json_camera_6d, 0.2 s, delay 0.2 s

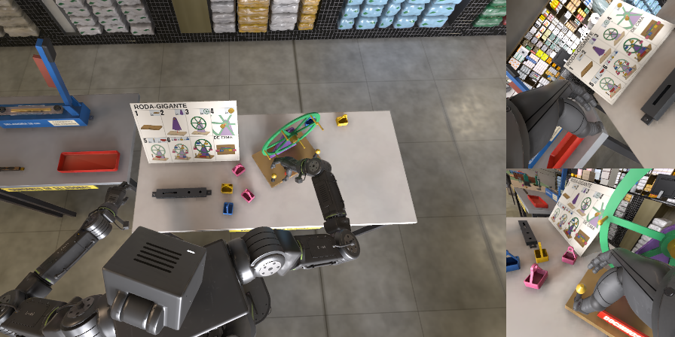R 108 19 1167, -40 52 75, -58 -78 24, 60, tips 12 3 104, 20 76 105, 6 75 105, -8 34 56, -18 32 50. L -499 99 1101, -6 -2 100, -19 98 1, 28, tips 13 -19 104, 20 -59 105, 5 -60 105, -8 -34 55, -18 -32 50. Base. Camera 1228, 1 -36 -93
{"right": {"position": [0.108, 0.019, 1.167], "rotation": [-0.711, 0.342, -0.614, -0.579, -0.780, 0.236], "gripper": 0.060, "thumb": [0.012, 0.003, 0.104], "index": [0.020, 0.076, 0.105], "middle": [0.006, 0.075, 0.105], "ring": [-0.008, 0.034, 0.056], "little": [-0.018, 0.032, 0.050]}, "left": {"position": [-0.499, 0.099, 1.101], "rotation": [0.981, 0.186, 0.059, -0.187, 0.982, 0.008], "gripper": 0.028, "thumb": [0.013, -0.019, 0.104], "index": [0.020, -0.059, 0.105], "middle": [0.005, -0.060, 0.105], "ring": [-0.008, -0.034, 0.055], "little": [-0.018, -0.032, 0.050]}, "base": [0.000, 0.000, 0.000]}

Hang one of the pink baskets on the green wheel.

{"right": {"position": [0.016, 0.070, 1.199], "rotation": [-0.591, 0.344, -0.730, -0.697, -0.674, 0.246], "gripper": 0.060, "thumb": [0.012, 0.003, 0.104], "index": [0.019, 0.076, 0.105], "middle": [0.005, 0.076, 0.105], "ring": [-0.008, 0.034, 0.056], "little": [-0.018, 0.032, 0.050]}, "left": {"position": [-0.499, 0.099, 1.101], "rotation": [0.981, 0.186, 0.059, -0.187, 0.982, 0.008], "gripper": 0.028, "thumb": [0.013, -0.019, 0.104], "index": [0.020, -0.059, 0.105], "middle": [0.005, -0.060, 0.105], "ring": [-0.008, -0.034, 0.055], "little": [-0.018, -0.032, 0.049]}, "base": [0.000, 0.000, 0.000]}
